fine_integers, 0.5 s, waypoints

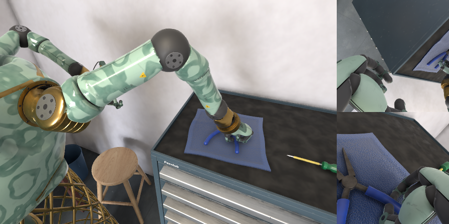R 384 -495 963, 18 12 -98, 42 -91 -4, 1, tips 15 28 90, 16 46 91, 5 37 52. L 311 -112 1092, -10 -97 24, 11 23 97, 19, tips 14 -17 91, 14 -62 91, 6 -36 62. Camera -97 -507 1416, 71 38 -59, 44 -90 -4
38421,-49506,96275,-29733,-6488,-3168,110,1478,2800,9025,1564,4593,9123,525,3746,5239,31058,-11156,109195,13336,-119,-1623,1917,1365,-1720,9066,1389,-6164,9142,564,-3630,6191

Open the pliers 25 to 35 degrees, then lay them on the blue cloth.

38403,-49403,96438,-29730,-6482,-3182,19,1810,4847,7774,2064,2636,7633,523,3749,5232,31171,-11153,109083,13339,-121,-1625,1964,1357,-1721,9058,1392,-6171,9138,566,-3631,6203
